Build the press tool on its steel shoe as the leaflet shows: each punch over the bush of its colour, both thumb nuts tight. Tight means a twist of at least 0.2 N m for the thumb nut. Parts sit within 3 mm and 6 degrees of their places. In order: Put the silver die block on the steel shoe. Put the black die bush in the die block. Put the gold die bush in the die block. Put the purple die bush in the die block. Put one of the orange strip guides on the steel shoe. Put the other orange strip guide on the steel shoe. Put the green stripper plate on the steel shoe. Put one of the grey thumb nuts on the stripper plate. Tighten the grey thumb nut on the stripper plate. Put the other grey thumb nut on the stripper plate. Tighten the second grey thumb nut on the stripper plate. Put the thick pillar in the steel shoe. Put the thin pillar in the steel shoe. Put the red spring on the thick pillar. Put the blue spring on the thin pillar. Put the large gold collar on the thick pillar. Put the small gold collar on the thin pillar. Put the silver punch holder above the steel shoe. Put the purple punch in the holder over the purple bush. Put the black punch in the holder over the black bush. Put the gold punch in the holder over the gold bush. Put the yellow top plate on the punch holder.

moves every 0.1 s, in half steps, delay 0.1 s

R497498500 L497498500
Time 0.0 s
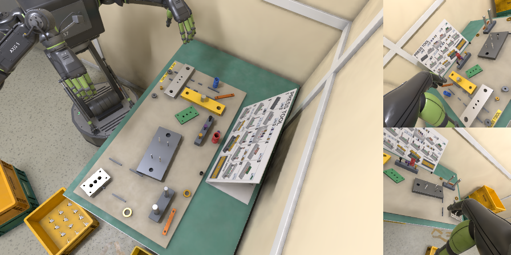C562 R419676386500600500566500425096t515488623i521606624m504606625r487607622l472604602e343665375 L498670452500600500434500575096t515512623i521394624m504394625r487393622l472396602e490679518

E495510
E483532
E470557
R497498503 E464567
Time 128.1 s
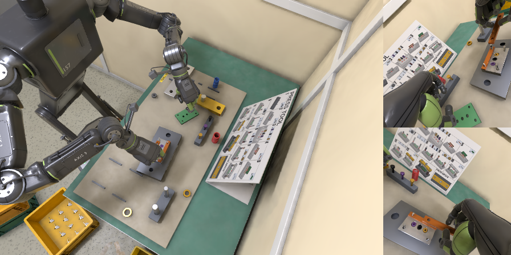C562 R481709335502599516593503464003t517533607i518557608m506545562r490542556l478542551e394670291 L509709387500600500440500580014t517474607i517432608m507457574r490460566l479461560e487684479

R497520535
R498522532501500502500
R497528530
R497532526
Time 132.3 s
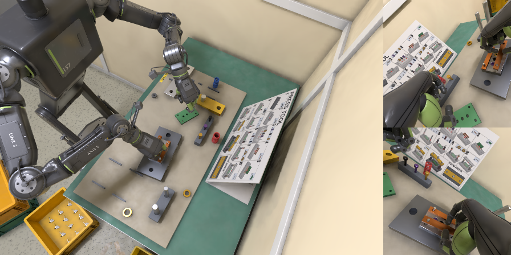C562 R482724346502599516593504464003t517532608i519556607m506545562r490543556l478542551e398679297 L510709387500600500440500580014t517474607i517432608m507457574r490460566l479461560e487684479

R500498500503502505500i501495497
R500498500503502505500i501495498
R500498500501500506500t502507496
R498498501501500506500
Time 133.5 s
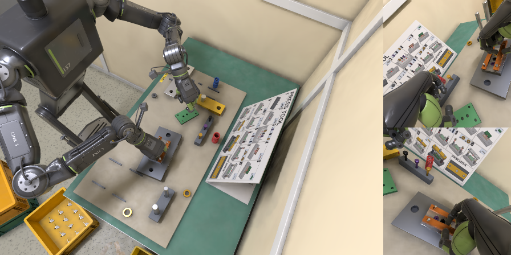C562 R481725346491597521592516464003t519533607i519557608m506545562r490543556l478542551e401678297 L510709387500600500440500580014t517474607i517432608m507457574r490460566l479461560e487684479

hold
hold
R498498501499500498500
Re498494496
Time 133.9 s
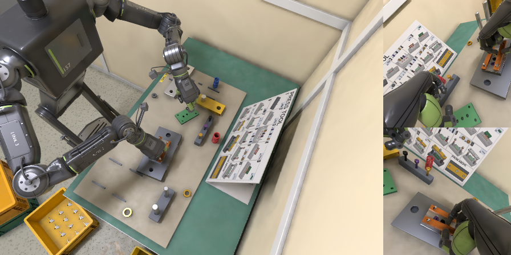C562 R482725346491597521592516464003t518533607i519557608m506545562r490543556l478542551e401678297 L510709387500600500440500580014t517474607i517432608m507457574r490460566l479461560e487684479

R496498502500500496500
R496498502501500493500
R496500502501500493500
R496500502501500493500
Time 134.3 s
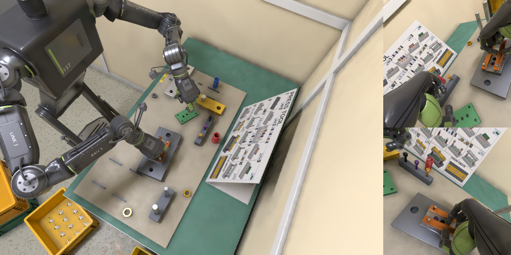C562 R482725346494598521592513464003t519533607i519557608m506545562r490543556l478542551e400678297 L510709387500600500440500580014t517474607i517432608m507457574r490460566l479461560e487684479

R496500502501500493500
R496498502502500495500
R498498501502500495500
hold
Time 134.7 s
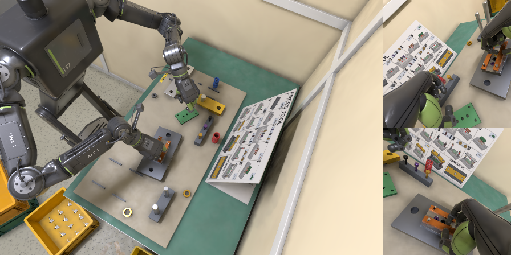C562 R481725346499598522593509464003t519533607i519557608m506545562r490543556l478542551e398679296 L509709387500600500440500580014t517474607i517432608m507457574r490460566l479461560e487684479

R497498504501500497500
hold
hold
hold
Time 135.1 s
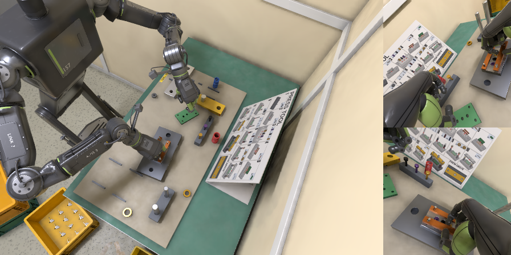C562 R481725346501597523593507464003t519533607i519557608m506545562r490543556l478542551e397680296 L510709387500600500440500580014t517474607i517432608m507457574r490460566l479461560e487684479

hold
Rt500506497
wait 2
R499500503
R499502503
R498504501
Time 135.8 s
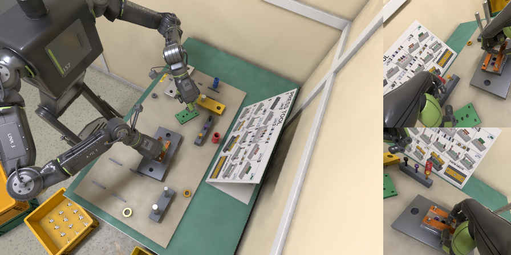C562 R481725346501597523593507464003t518533607i519557608m506545562r490543556l478542551e397680296 L509709387500600500440500580014t517474607i517432608m507457574r490460566l479461560e487684479

R498502501
R498502501
R499502503
R498502501
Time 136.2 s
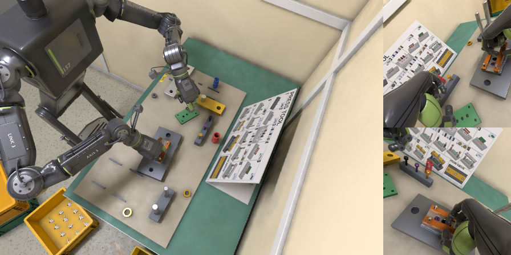C562 R481726346501597523593507464003t518533607i519557608m506545562r490543556l478542551e397680296 L510709387500600500440500580014t517474607i517432608m507457574r490460566l479461560e487684479

R498504501
hold
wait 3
R498500501496500502500t500508496i501492496
R498500501494500501500t500510495i501491495
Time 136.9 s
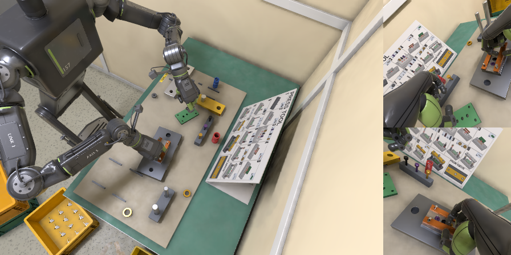C562 R481727346501597523593507464003t518533607i519557608m506545562r490543556l478542551e397681296 L509709387500600500440500580014t517474607i517432608m507457574r490460566l479461560e487684479

R498498501491500500500
R498496501490500498500
R497494499496500497500
R496492497507500496500
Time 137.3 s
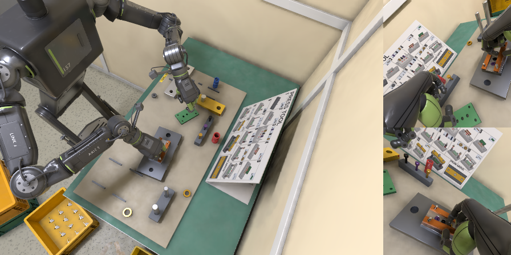C562 R482726346502599517593505464003t517533607i518557608m506545562r490543556l478542551e398681297 L510709387500600500440500580014t517474607i517432608m507457574r490460566l479461560e487684479

R496492497513500496500
R498490496513500494500
R498490496511500495500
R498492496507500496500
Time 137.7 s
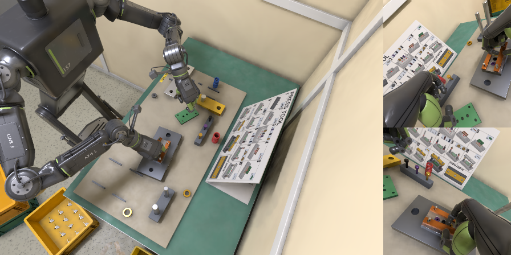C562 R482726346505597525593505464002t517534607i519556608m506545562r490543556l478542551e395681296 L510709387500600500440500580014t517474607i517432608m507457574r490460566l479461560e487684479

R501496497505500497500t501510495i501495498
Re501496497
R499502503t500500502i500500503m500498512r500497510l501497509
R496502502t500502502
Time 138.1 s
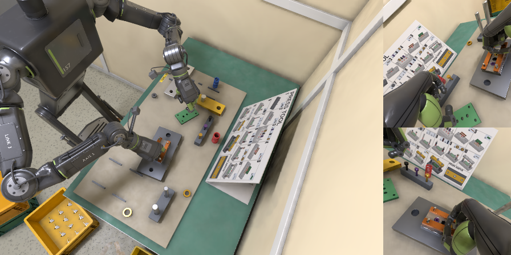C562 R482726346506596528593505465000t518540605i520551605m506545563r490543557l478541551e393680295 L510709387500600500440500580014t517474607i517432608m507457574r490460566l479461560e487684479

R496504502t500503501
R496506500t500502499i500499499
R497508499t501505497i501495497m500500498r500500498l500501498
R497510499t501508495i501492495m500500497r500500497l501500497
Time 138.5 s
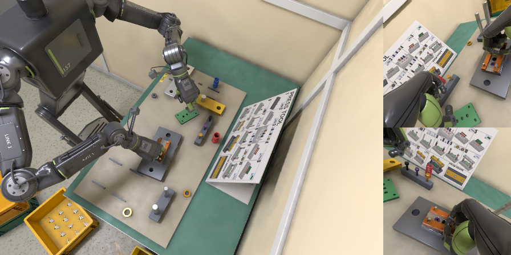C562 R481726346506596528593505465000t518540606i520551607m506543574r490540566l479539560e393681295 L509708387500600500440500580014t517474607i517432608m507457574r490460566l479461560e488685479

Rt501509495i501491495m500500497r500500497l501500497
Rm500500497r500500497l501500497
Rm500500497r500500497
Rm500500497r500500497l500500498
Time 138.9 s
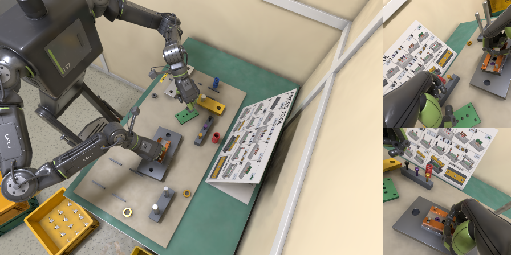C562 R482726346506596528593504465000t518540605i521551607m506543570r490540562l480539556e393681295 L509709387500600500440500580014t517474607i517432608m507457574r490460566l479461560e488685479

Rm500500497r500501497l500500498
R497502499m500500497r500501497l500500498
R497494499m500500497r500501497l500501498
R497484499m500500497r500501498
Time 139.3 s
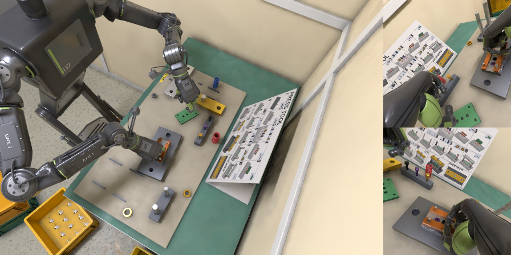C562 R482726346506596528593505465000t518540606i520550607m506543566r490541558l479539553e393681295 L510709387500600500440500580014t517474607i517432608m507457574r490460566l479461560e488685479

R496474500m500501498l500501499
R497470504496500500500r500501499l500501499
R499468507491500500500m500501499r500501499l500501499
R502470513487500502500r500501499l500501499
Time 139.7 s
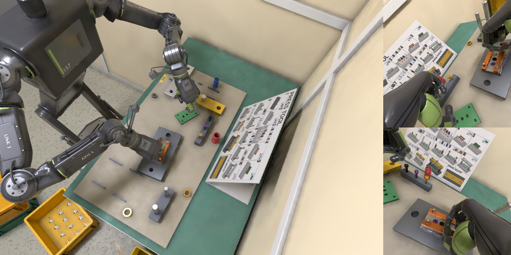C562 R481721346506596526593504464000t518540606i520550607m506544563r490542557l479541551e394679295 L509709387500600500440500580014t517474607i517432608m507457574r490460566l479461560e488685479

R503474514486498503500r500501499
R504478518486498503500l500501500
R505482520486500503500
R504486522486500503500
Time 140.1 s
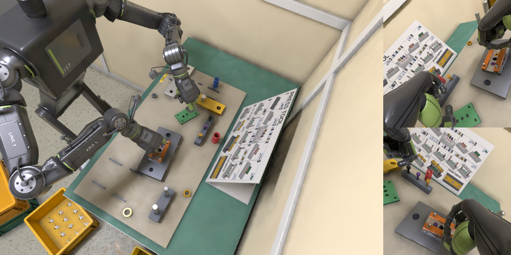C562 R482716349504599516594502465000t518540606i520550607m506545563r490543556l478542551e400677296 L510709387500600500440500580014t517474607i517432608m507457574r490460566l479461560e488685479

R505486524486498503500
R507488528486500503500
R508490530487500504500e548488525
R506492526488500504500
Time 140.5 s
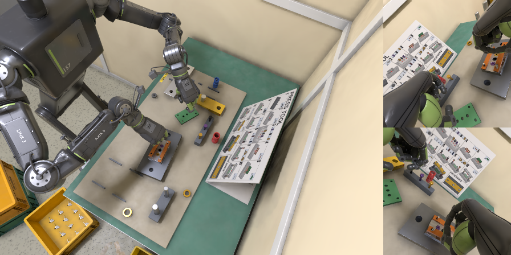C562 R484714354502600505594501465000t518540606i520550607m506545563r490543556l478542551e409676300 L510709387500600500440500580014t517474607i517432608m507457574r490460566l479461560e488685479

R505494520490500503500
R502498513
hold
hold
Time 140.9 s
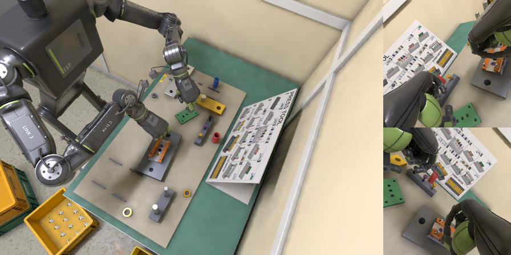C562 R485713357500600500594500465000t518540606i520550607m506545563r490543556l478542551e416675304 L510709387500600500440500580014t517474607i517432608m507457574r490460566l479461560e487684479

R497498499
hold
hold
Rt501508497i500494498
Rt501501505i498504509m500500502r499500500
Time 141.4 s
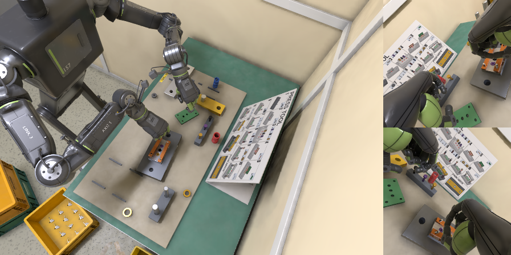C562 R485713357500600500594500465000t518540606i520550607m506545563r490543556l478542551e416675304 L510709387500600500440500580014t517474607i517432608m507457574r490460566l479461560e487684479

Rt499479518i495530520m500499505r500499502l501499501
Rt497458517i494547515r500498506l501498503
Rt496456509i498544504m500499509r500497506l501498506
Rt500472501i501524498r500499507l500498506
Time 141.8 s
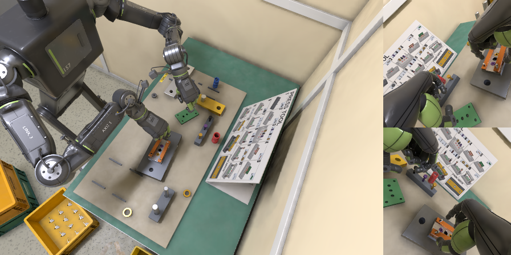C562 R485713357500600500594500465041t516510625i514589627m506544568r490541560l479540553e416675304 L510709387500600500440500580014t517474607i517432608m507457574r490460566l479461560e487684479

Rt500487498
Rt500493498i500504499
Rr500500501l500500502
Rr500500501
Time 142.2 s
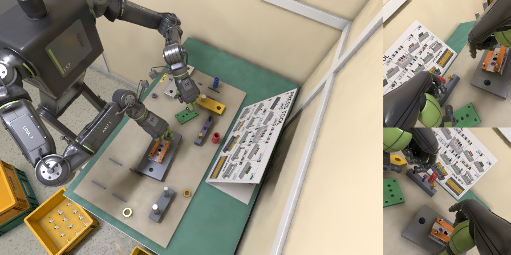C562 R485713357500600500594500465070t515489623i515605624m506543574r490540565l479539558e416675304 L510709387500600500440500580014t517474607i517432608m507457574r490460566l479461560e487684479

Rt500499500
hold
Rt500511502i500495502
R497500499t500517502i500489502
R498504496t500515501i500489501
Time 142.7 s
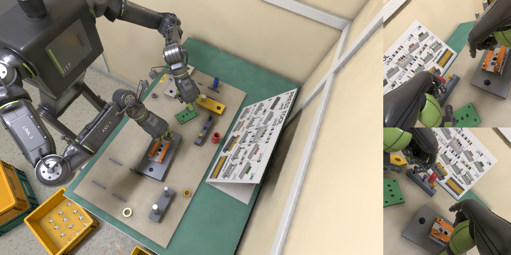C562 R485713357500600500594500465069t515490624i515605624m506543574r490540566l478539560e416675304 L510709387500600500440500580014t517474607i517432608m507457574r490460566l479461560e488684479

R496506493t500510500i500488500
R496508493t500510500i500489500
R495510494t500513500i500488500
R495510494t500512500i500489500
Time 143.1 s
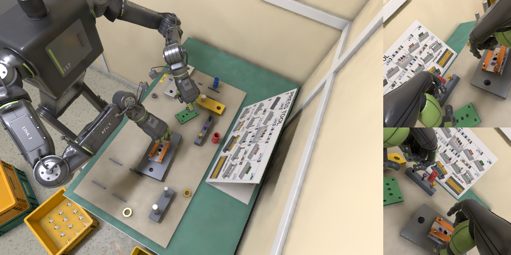C562 R485715356500600500594500465043t515508625i515588626m506543574r490540566l478539560e415675304 L510709387500600500440500580014t517474607i517432608m507457574r490460566l479461560e488684479

R496510496t500509500i500489500
R498510496t500508500i500488500
R499510498t500509500i500488500
R498510501t500503499i500495499
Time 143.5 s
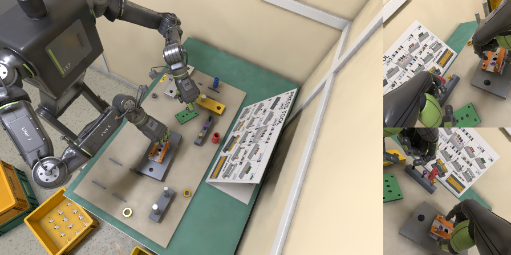C562 R485718355500600500594500465022t515521625i515573626m506543574r490540566l478539560e413677303 L510709387500600500440500580014t517474607i517432608m507457574r490460566l479461560e488684479

R496510502t500503500i500496500
R496510500t500505499i500494499l500500499
R497510499t501511497i502488497m500500497r500500497l501500498
R498510501t500503499i500497499m499500500r499500500l501500500
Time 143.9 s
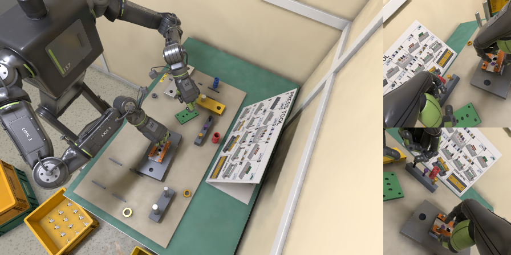C562 R484720355500600500594500465012t515527624i515565625m506543574r490540566l478539560e413678304 L510709387500600500440500580014t517474607i517432608m507457574r490460566l479461560e488684479

R498510501t499497501i499505501m500500501r500500501l500500501
R498510501t499495502
R497510499
R498510501
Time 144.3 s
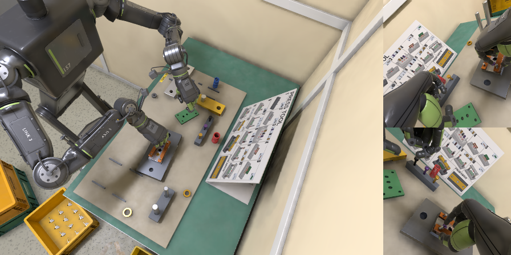C562 R485723355500600500594500465010t515529624i515564625m506543574r490540566l479539560e412679304 L510709387500600500440500580014t517474607i517432608m507457574r490460566l479461560e488684479

R498512501
R498512501
R498508501
R498504501
